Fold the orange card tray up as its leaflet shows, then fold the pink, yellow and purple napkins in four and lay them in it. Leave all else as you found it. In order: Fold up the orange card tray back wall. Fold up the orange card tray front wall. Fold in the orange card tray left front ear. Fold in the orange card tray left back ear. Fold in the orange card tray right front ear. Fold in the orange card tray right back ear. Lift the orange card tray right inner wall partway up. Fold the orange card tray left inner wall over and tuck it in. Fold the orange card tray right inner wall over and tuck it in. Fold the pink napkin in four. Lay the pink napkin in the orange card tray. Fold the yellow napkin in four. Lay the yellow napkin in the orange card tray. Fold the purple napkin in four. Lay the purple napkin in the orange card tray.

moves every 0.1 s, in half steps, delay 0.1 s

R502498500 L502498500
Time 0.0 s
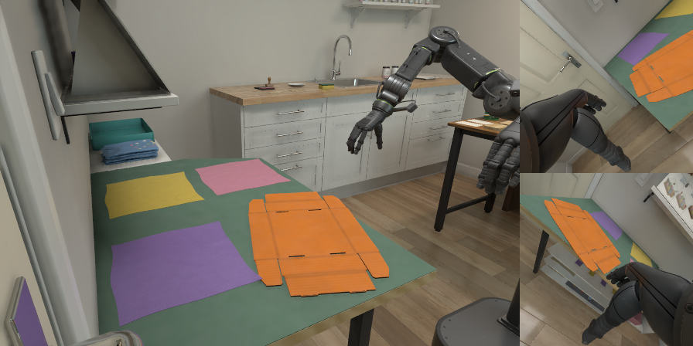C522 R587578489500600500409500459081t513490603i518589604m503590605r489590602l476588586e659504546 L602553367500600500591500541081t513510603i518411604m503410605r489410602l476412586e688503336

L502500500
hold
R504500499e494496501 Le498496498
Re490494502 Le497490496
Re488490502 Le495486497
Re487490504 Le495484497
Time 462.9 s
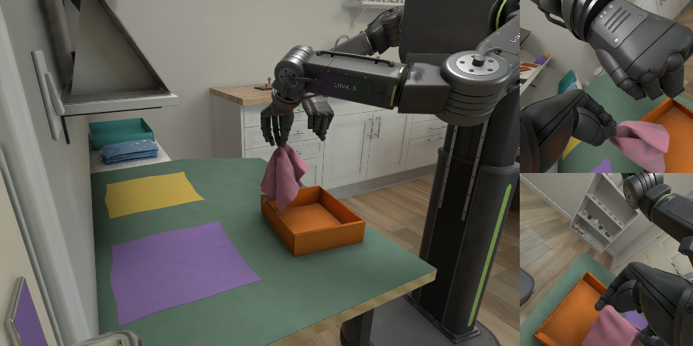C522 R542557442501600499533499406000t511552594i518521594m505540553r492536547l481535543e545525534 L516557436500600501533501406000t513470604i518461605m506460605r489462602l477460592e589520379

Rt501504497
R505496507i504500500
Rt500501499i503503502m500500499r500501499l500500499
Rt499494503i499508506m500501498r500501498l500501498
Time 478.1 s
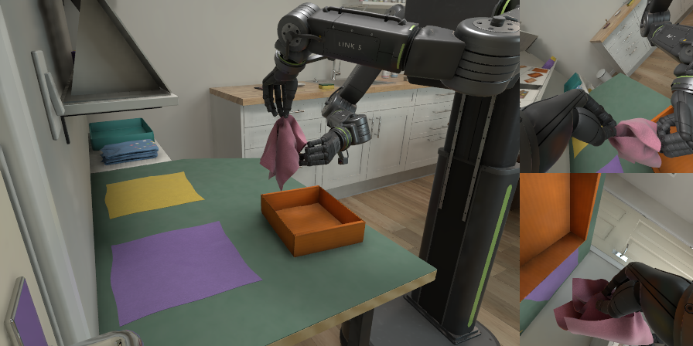C522 R526567432402521497503500400000t513531604i513549605m505536563r492534555l482533550e573556531 L518538434500600502534502406000t513470604i518461605m506460605r489462602l477460592e587506375

Rt500504500i501496500
Rt500504500i501495500
Rt500505500i501495499
Rt500506500i501494499
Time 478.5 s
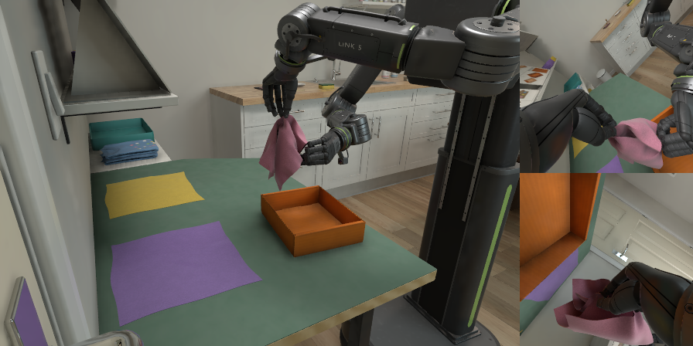C522 R526567432402521497503500400000t513533605i514546606m505536563r492534555l482533550e573556531 L518538434500600502534502406000t513470604i518461605m506460605r489462602l477460592e587506375

Rt500508499i501493498
Rt500506498i500496498
Rt501512496i501489496m500500499r500500499l500500499
Rt501517494i502484494m500500497r500500497l500500498
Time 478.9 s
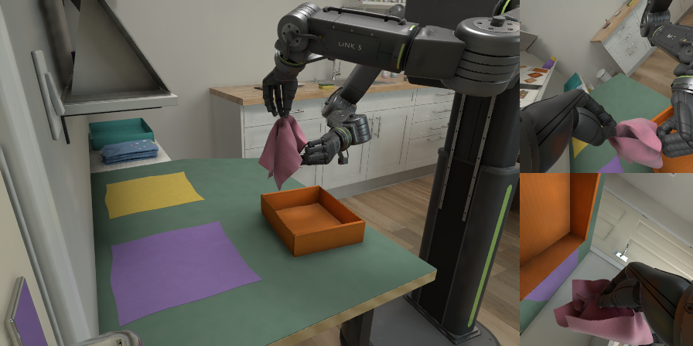C522 R526567432402521497503500400000t512534606i514546606m505536563r492534555l482533550e573556531 L518538434500600502534502406000t513470604i518461605m506460605r489462602l477460592e587506375

Rt502520494i503484494l501500498
Rm500500497l501500498
Rm500500497r500500498l501501498
Rr500500498
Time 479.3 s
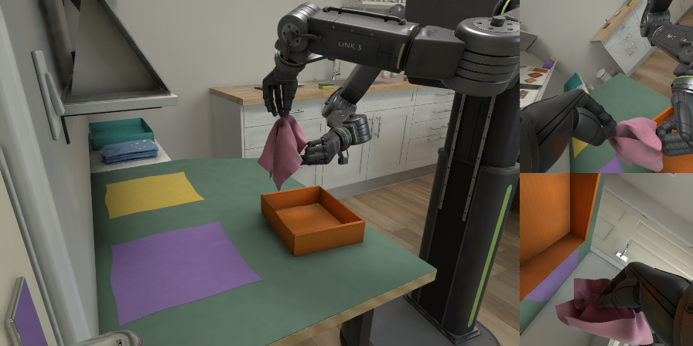C522 R526567432402521497503500400000t512534606i514544606m505537560r492534553l482533548e573556531 L518538434500600502534502406000t513470604i518461605m506460605r489462602l477460592e587506375

Rm500500497r500500498l500500498
Rr500500498l500500498
Rr500500498
Rm500500497r500500498l500500498
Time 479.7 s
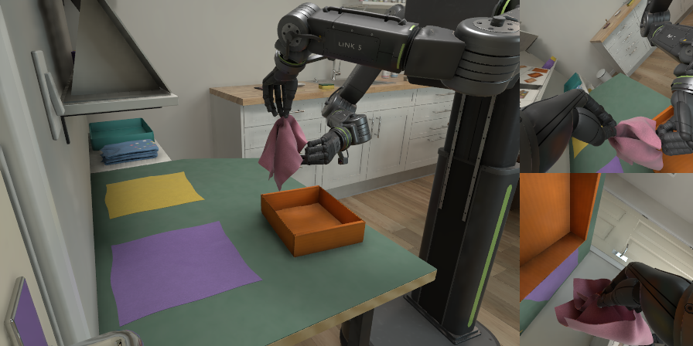C522 R526567432402521497504500400000t512534606i514544606m505537557r492534551l482533546e573556531 L518538434500600502534502406000t513470604i518461605m506460605r489462602l477460592e587506375

Rr500501498
Rl500501499
Rm500500498l500501499
Rr499501499
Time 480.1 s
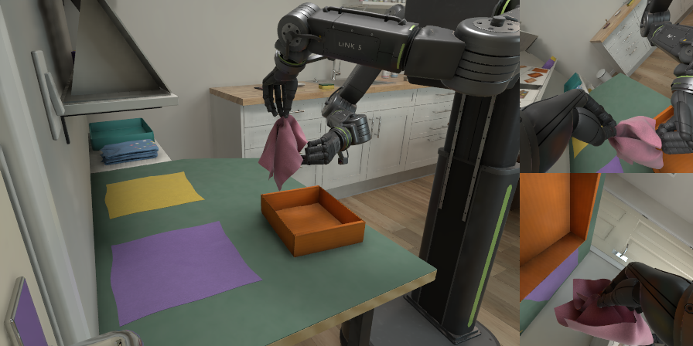C522 R526567432402521497504500400000t512534606i514544606m505538555r492535548l482534544e573556531 L518538434500600502534502406000t513470604i518461605m506460605r489462602l477460592e587506375

Rl500501499
hold
R507496503r500501499 L502500502
R520494511500496500500e494494515 L502504502
R533494517500492500500 L502508502
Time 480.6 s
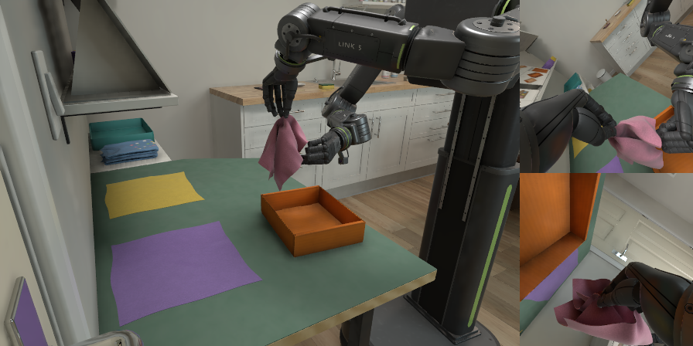C522 R526567432402521496504500400000t512534606i514544606m505538554r491536547l482535543e573556531 L518538434500600502534502406000t513470604i518461605m506460605r489462602l477460592e587507375

R540492522500490500500 L502510502
R540492524502488498500 L502512502
R538486522501488494500 L502512502
R536482518502486488500 L502512502
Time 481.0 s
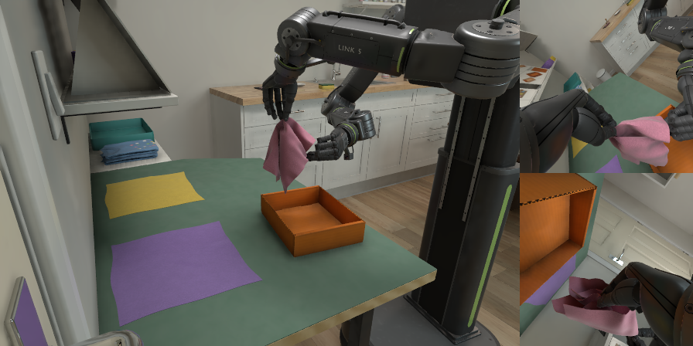C522 R533566435403522490510500400000t512534606i514544606m505538554r492536547l482535543e573555536 L518540434500600502534502406000t513470604i518461605m506460605r489462602l477460592e587507375

R533478517502486486500 L502512500
R531478515503486481500 L502512500
R525478514505490479500 L502510500
R520478511506490477500 L504508501
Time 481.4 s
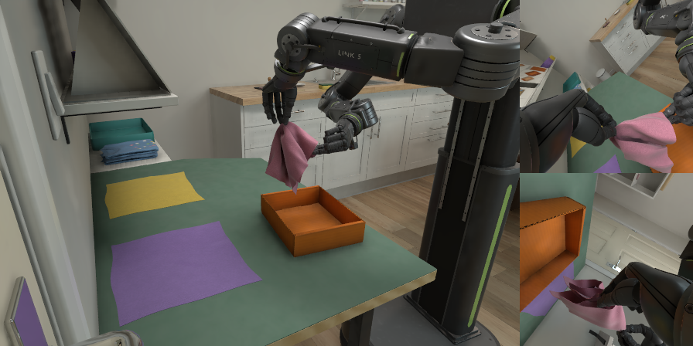C522 R538563438406531483518500402000t512534606i514544606m505538554r492536547l482535543e572552541 L518543434500600502534502406000t513470604i518461605m506460605r489462602l477460592e588509375

R517476507506492475500 L504506501
R515478508506492475500 L502506502
R515476508506492473500 L502508500
R513476508507492472500 L502508500
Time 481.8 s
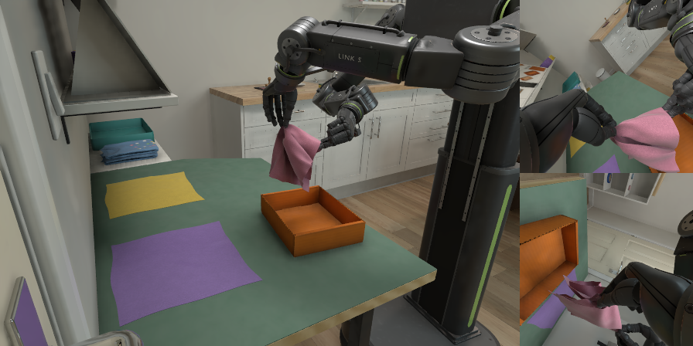C522 R541559439413545480523500403000t512534606i514544606m505538554r492536547l482535543e567548543 L518544434500600502534502406000t513470604i518461605m506460605r489462602l477460592e588509375

R509476507509492468500 L502508500
R505476505510492466500 L502506500
R505476503512492463500 L502506502
R505476503512492463500 L502508502
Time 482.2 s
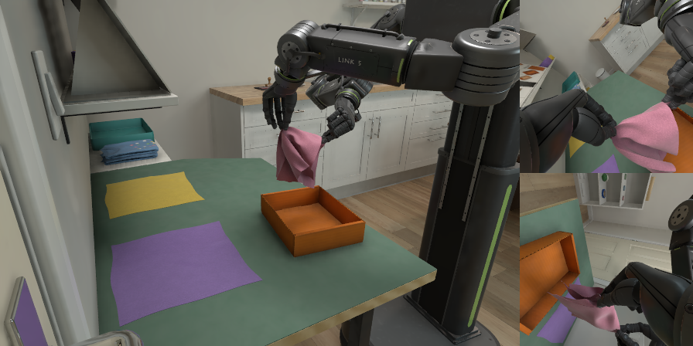C522 R543556440424562478528500404000t512534606i514544606m505538554r492536547l482535543e561543543 L518546434500600502534502406000t513470604i518461605m506460605r489462602l477460592e588510375

R505476503512494463500 L502508502
R503476504512494462500 L502508500
R500478502512496462500 L504506499
R498480500513498459500 L504506499
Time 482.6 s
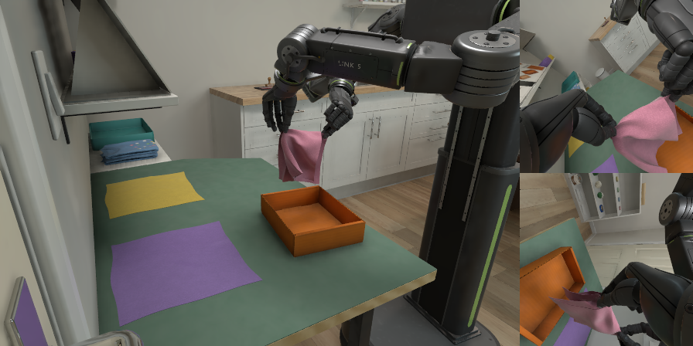C522 R544553440441578481531500405000t512534606i514544606m505538554r492536547l482535543e554536542 L518547434500600502534502406000t513470604i518461605m506460605r489462602l477460592e588511375

R498482500513500459500 L502506500
R498484500513500459500 L502506500
R498484500513500459500e474468480 L502508502
R498484498512500465500e473464482
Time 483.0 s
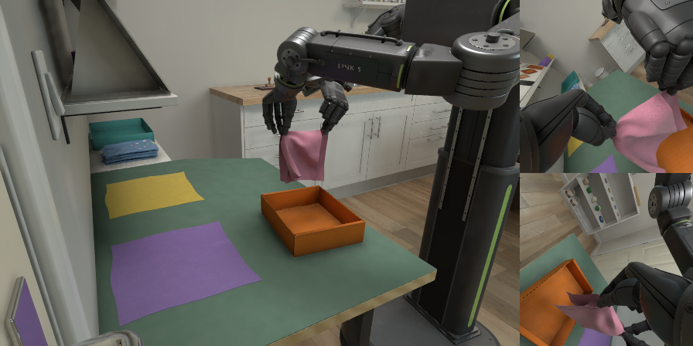C522 R543550441461591487532500405000t512534606i514544606m505538554r492536547l482535543e549531539 L518549434500600502534502406000t513470604i518461605m506460605r489462602l477460592e588512375

R498488498508500478500 L502504502
R500494500504500489500
hold
hold
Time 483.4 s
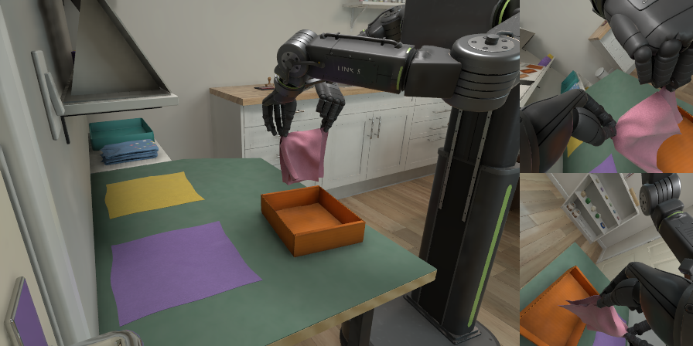C522 R543549441474596491532500405000t512534606i514544606m505538554r492536547l482535543e546526537 L518550434500600502534502406000t513470604i518461605m506460605r489462602l477460592e588512375

hold
hold
hold
hold
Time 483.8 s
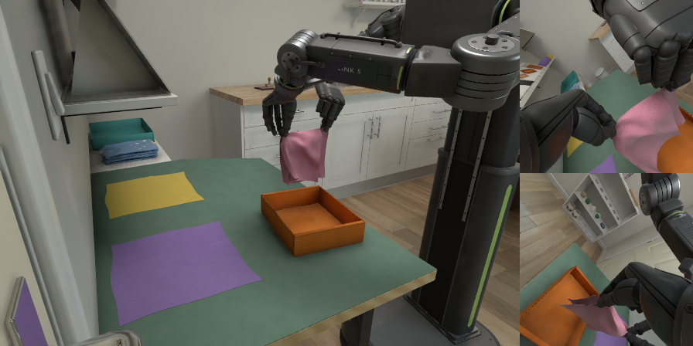C522 R543549441474596491532500405000t512534606i514544606m505538554r492536547l482535543e546526537 L518550434500600502534502406000t513470604i518461605m506460605r489462602l477460592e588512375

hold
hold
hold
hold
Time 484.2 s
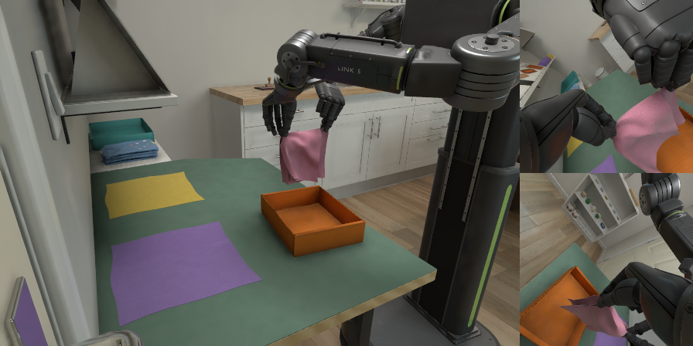C522 R543549441474596491532500405000t512534606i514544606m505538554r492536547l482535543e546526537 L518550434500600502534502406000t513470604i518461605m506460605r489462602l477460592e588512375

hold
hold
R512510486 L511510484498500502500
R519522470 L519522468
R526530459500500498500 L525530457497502505500
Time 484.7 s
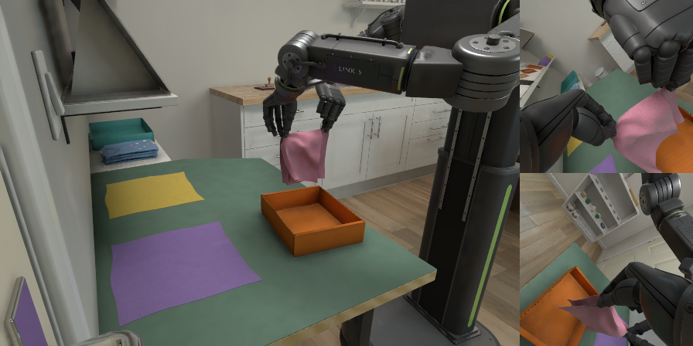C522 R544550440474596491532500405000t512534606i514544606m505538554r492536547l482535543e546527537 L518550433499600501534501406000t513470604i518461605m506460605r489462602l477460592e589512375

R527532455 L525532453497502505500
R525532455500500498500 L525532453495502505500
R523532458500500498500 L525534455495502505500
R520540464 L520540464497502507500e529512479
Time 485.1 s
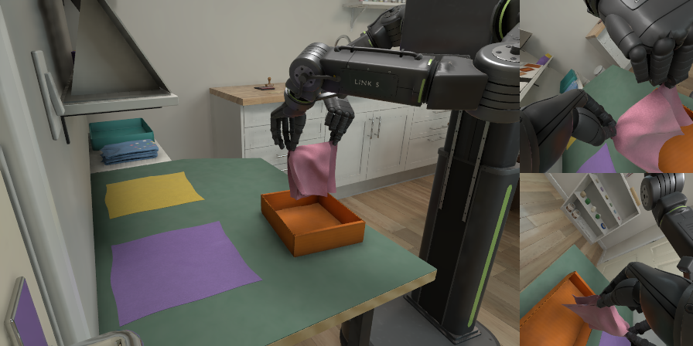C522 R548556432475597492532500405000t512534606i514544606m505538554r492536547l482535543e547530530 L522556424496600499533501405000t513470604i518461605m506460605r489462602l477460592e594515370

R515548471502500498500 L515548471497500507500
R512554478 L512552478497500509500
R509556480501500496500 L511556482497500509500
R509552482 L511554482495500509500
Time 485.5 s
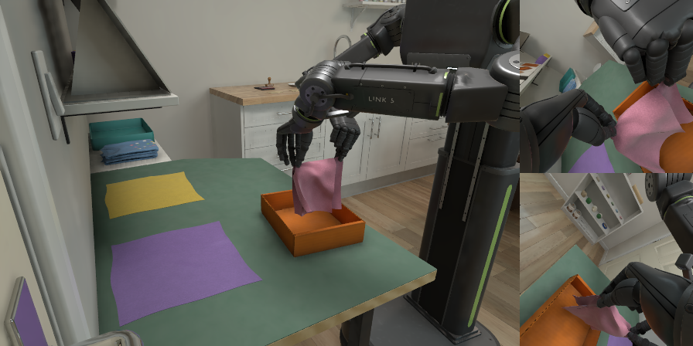C522 R550564427477597493532500405000t512534606i514544606m505538554r492536547l482535543e549534524 L524565419492600498532501405000t513470604i518461605m506460605r489462602l477460592e599518366

R508548485499500496500 L511550484495500509500
R508546485499500496500 L509546484496500511500
R506544487499500496500 L508544488496500511500
R502536502497500496500 L502536502495500507500
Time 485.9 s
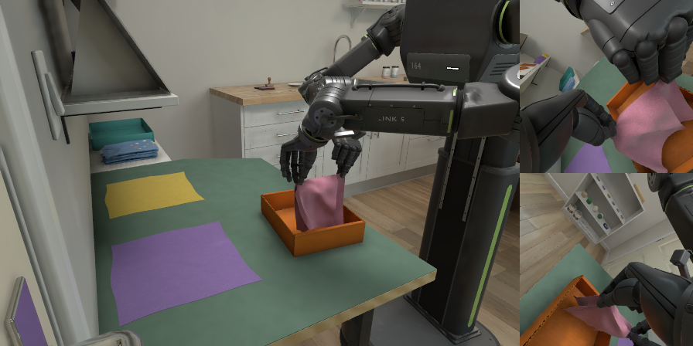C522 R551573423480598493532500405000t512534606i514544606m505538554r492536547l482535543e551538522 L526574416486599496532500405000t513470604i518461605m506460605r489462602l477460592e603522365

R497524517495500497500 L497524517492500503500
R491516530493500497500 L493516530492500499500
R490514534491500497500 L492514534489500498500
R490518536489500498500 L490518538489500498500
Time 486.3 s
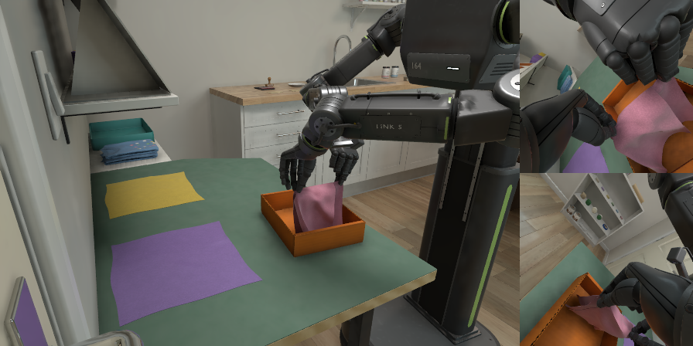C522 R550578426481598490532497405000t512534606i514543606m505538554r492536547l482535543e553540524 L525578418485598492532497405000t513469604i518461605m506460605r489462602l477460592e603524367

R488522538489500498500 L488520538489500498500
R489524540489500498500 L488522538489500498500m498509495
R489524542489500496500 L487524541489500496500
R487528543489500496500 L487528541489500496500
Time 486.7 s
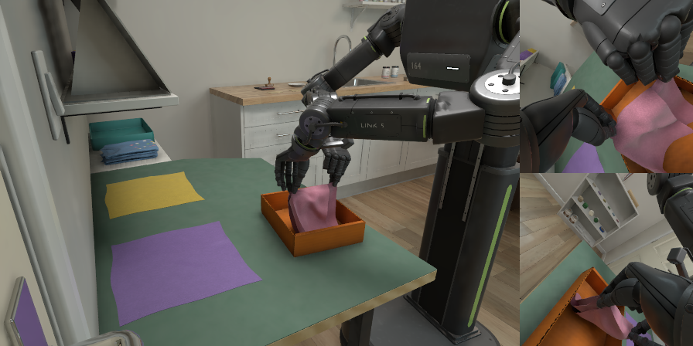C522 R548582432483597484532490406000t512533606i514543606m505538554r492536547l482535543e555541533 L523582424486598486532490406000t513469604i518461605m505460605r489462602l477460592e598525372

R487532541489500496500 L489532540489500496500e465502542
R487536541489500496500 L489534540489500498500
R488536538489500496500 L490536538489500498500
R490534534491500497500 L492534534489500498500
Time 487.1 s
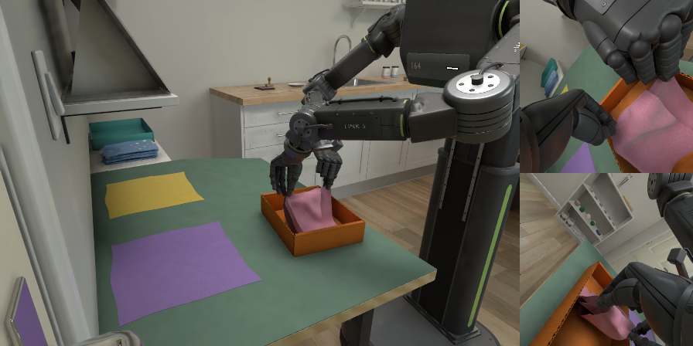C522 R546587439486596478532483407000t512533606i514543606m505538554r492536547l482535543e558541541 L520588431489597479531484407000t512468604i518460605m504460605r489462602l477460592e593526379

R494532527493500497500 L493530528
R494530523494500499500 L494528523494500499500
R495528521496500499500 L495528521494500499500
R495528521496500499500 L495528521494500499500
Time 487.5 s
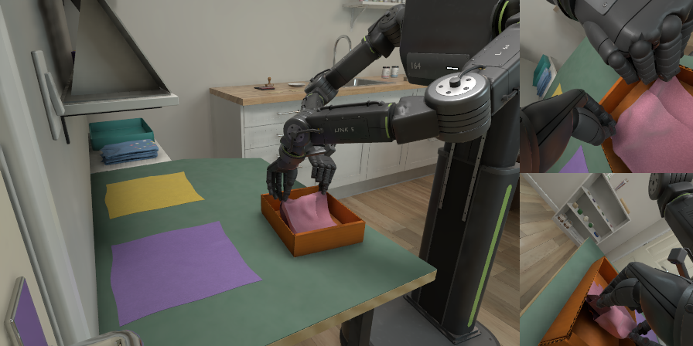C522 R545593444487595473531478408000t512533606i514543605m505538553r492536547l482535543e560541546 L519594436491596475531479407000t512468604i518460605m504460605r489462602l477460592e589528386

R495526519496500499500 L495526519
R498518512 L498518514
L501508506498500500500
R502502502
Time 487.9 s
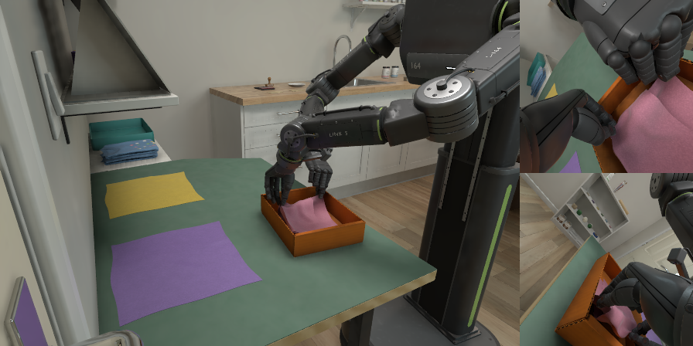C522 R543597447488595471531476408000t512533606i514543605m505538553r492536547l482535543e562541548 L518598439491596472531476408000t512468604i518460605m504460605r489462602l477460592e587529391

hold
hold
R502498500
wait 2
R502502500 L502500500
R500508502 L502502502
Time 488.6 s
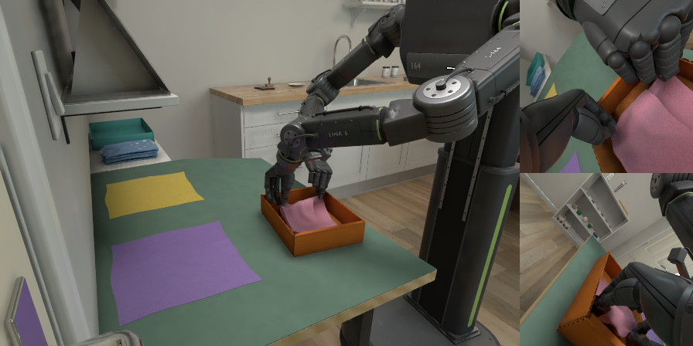C522 R543597447488595471531476408000t512533606i514543605m505538553r492536547l482535543e562541548 L518598439491596472531476408000t512468604i518460605m504460605r489462602l477460592e587529392

R500512502 L502504502
R501512504 L503504504500500502500
R501512504 L503504504
R501512504 L503504504
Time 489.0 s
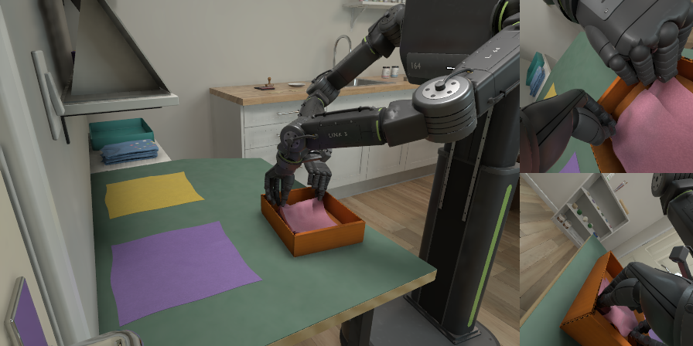C522 R543599447488595471531476408000t512533606i514543605m505538553r492536547l482535543e562542548 L518599439491596472531476408000t512468604i518460605m504460605r489462602l477460592e587530392

R500512502 L502504502
R500512502 L502506502498500502500
R500512502 L503506504
hold
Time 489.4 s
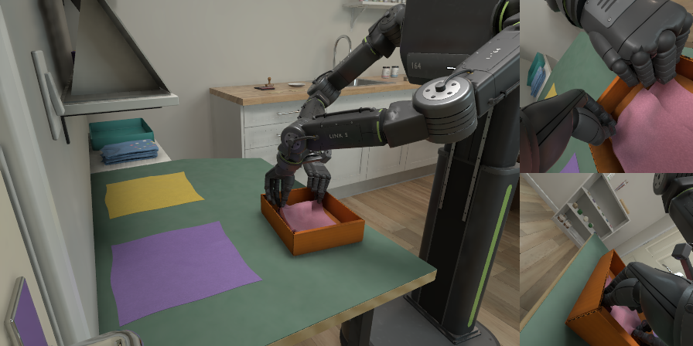C522 R543602448488595471531476408000t512533606i514543605m505538553r492536547l482535543e563542547 L518599440490595472531476408000t512468604i518460605m504460605r489462602l477460592e587530393

hold
hold
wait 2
Rt502518494i502487494 Lt504472486i497516491l499500500
Rt501507498i501495498m500500502r500499503l501499503 Lt503483493i498506497m499501498r499494501l499496500
